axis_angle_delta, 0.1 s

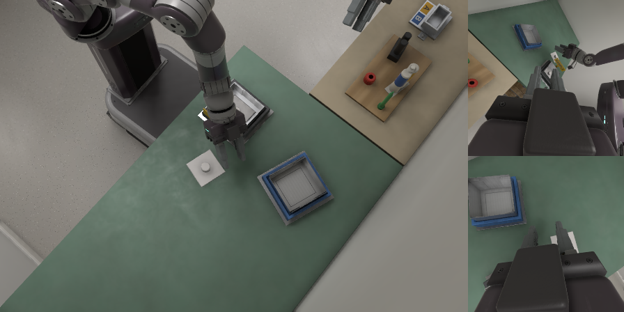R 507 -212 111, 56 -41 -72, -41 -89 19, 39. L 563 186 296, 11 -87 -47, -76 -38 53, 22. Base. Camera 684 -482 1314, -14 22 -96, 80 60 2

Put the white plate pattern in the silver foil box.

right position: -4.9 -1.9 -1.0; rotation: 0.03 -0.03 1.00 10.0; gripper: 4.9
left position: 0.0 0.0 0.0; rotation: 0.70 -0.28 0.65 0.1
base: 0.0 0.0 0.0
